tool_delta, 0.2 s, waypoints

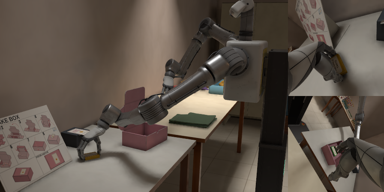R 140 439 2102, -28 96 2, -5 1 -100, 90, tips 10 -2 134, 25 105 136, 7 104 135, -12 105 132. L -257 630 1649, 0 100 0, 84 0 55, 75, tips 11 -6 135, 25 -97 136, 7 -98 135, -12 -98 131. Base. Camera 1429, 0 19 98, 100 -2 0

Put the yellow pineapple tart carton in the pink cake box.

R500500500500500500501t500500500i500500500m500500500r500499500 L500507464500500503485t499491500i499505500m500501500r500501500 B500500500
